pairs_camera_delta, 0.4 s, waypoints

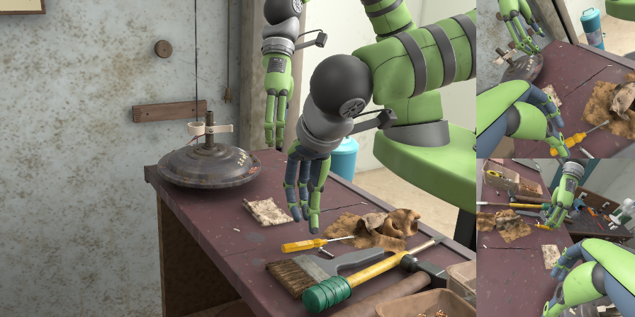R 82 -53 1002, 0 90 45, -22 43 -87, 66, tips 15 1 145, 23 82 144, 6 82 144. L 111 94 778, 1 95 30, 31 28 -91, 28, tips 15 -20 147, 23 -62 143, 6 -62 143. Camera 430, 2 -93 -37

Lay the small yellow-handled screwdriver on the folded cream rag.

R: position x=+0 y=+0 z=+0 grip=+1 thumb thumb_x=+0 thumb_y=+0 thumb_z=+0 index index_x=+0 index_y=+0 index_z=+0 middle middle_x=+0 middle_y=+0 middle_z=+0 | L: position x=+0 y=+34 z=+13 rotation rx=+0.1 ry=-0.5 rz=-0.2 grip=+1 thumb thumb_x=+0 thumb_y=+1 thumb_z=+0 index index_x=+0 index_y=+0 index_z=+0 middle middle_x=+0 middle_y=+0 middle_z=+0
